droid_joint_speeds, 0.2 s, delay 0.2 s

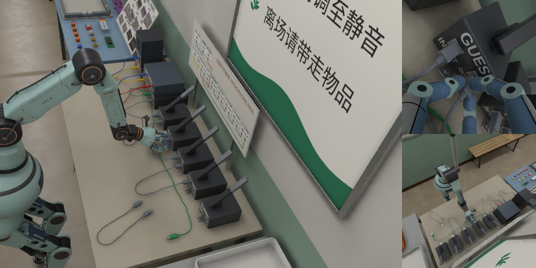R joints -2 42 117 2 -46 59, 606 21 44, 85 1 -53, 28 -86 43, 11, tips 0 -14 146, 8 5 145, -13 9 146. Torso joints 258. Base. Camera 129 -1200 1358, 34 64 -69, 93 -35 13

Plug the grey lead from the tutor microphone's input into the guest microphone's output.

[0.00, 0.05, -0.17, 0.00, 0.12, -0.01, 0.95, 0.000, 0.006, -0.004, -0.005, -0.003, -0.002, 0.008, -0.007, -0.006, 0.000, 0.000, 0.000, 0.00]
